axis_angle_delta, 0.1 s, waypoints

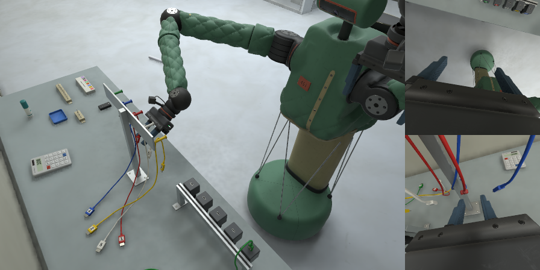R 836 -232 152, 87 2 -50, 2 -100 0, 36. L 540 346 550, 0 0 -100, 0 -100 0, 110. Base. Camera 1101 505 901, -43 -57 -70, -80 59 1

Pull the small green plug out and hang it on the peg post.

right position: 0.0 -0.1 0.0; rotation: -0.04 0.25 -0.97 0.4
left position: -0.1 0.0 0.0
base: 0.0 0.0 0.0
